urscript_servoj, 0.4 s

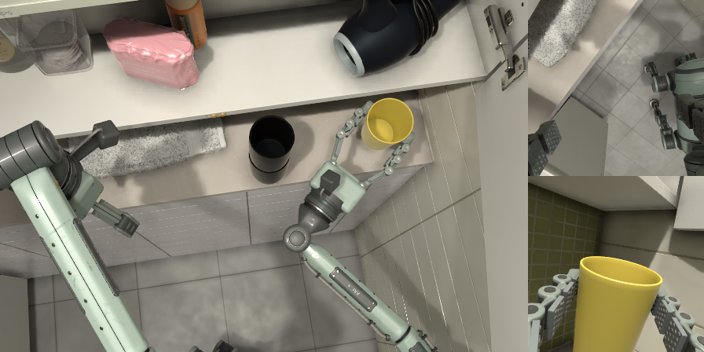R joints 94 2 -88 79 -6 -86 -89, 759 83 196, 97 -16 16, -15 -99 -6, 73. L joints 156 -17 109 76 30 109 121, 393 393 307, 0 0 -100, 0 -100 0, 116. Torso joints 277. Camera 376 117 1048, 23 12 -97, 49 -87 1
servoj([1.6376, 0.0282, -1.5346, 1.3776, -0.0976, -1.5093, -1.5530]) # right
rq_move(94) # right
servoj([2.7266, -0.3015, 1.9004, 1.3299, 0.5202, 1.9092, 2.1165]) # left
rq_move(0) # left
set_torso([0.277])

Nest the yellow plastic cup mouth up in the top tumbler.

servoj([1.6931, 0.1114, -1.4920, 1.6365, -0.1370, -1.4483, -1.5391]) # right
rq_move(102) # right
servoj([2.7267, -0.3022, 1.9003, 1.3317, 0.5207, 1.9080, 2.1160]) # left
